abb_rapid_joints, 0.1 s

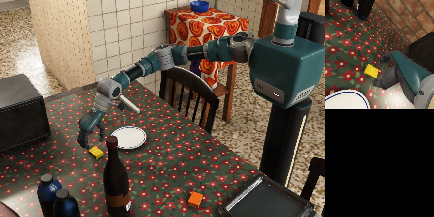R joints 63 54 -66 75 67 -52 13, 667 -326 52, -1 0 -100, 99 13 -1, 49, tips 15 15 124, 24 79 125, 6 79 125, -10 40 64, -21 39 58. Torso joints 627. Camera 1032 652 856, -49 -69 -54, -82 58 0
MoveAbsJ [63.4,54.4,-66.1,75.0,67.1,-51.7,13.0], vmax, fine, tool0;
g_MoveTo 49.2;
Set_thumb [14.8,14.8,124.1];
Set_index [23.6,79.0,125.0];
Set_middle [6.4,79.0,124.7];
Set_ring [-9.7,40.4,63.8];
Set_little [-21.1,38.8,57.7];
Set_torso [626.9];

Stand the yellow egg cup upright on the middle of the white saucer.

MoveAbsJ [63.3,59.0,-64.8,78.5,67.6,-53.3,15.1], vmax, fine, tool0;
g_MoveTo 59.7;
Set_thumb [14.8,7.8,124.0];
Set_index [23.6,85.0,125.0];
Set_middle [6.4,85.0,124.7];
Set_ring [-9.7,40.4,65.8];
Set_little [-21.1,38.8,59.3];
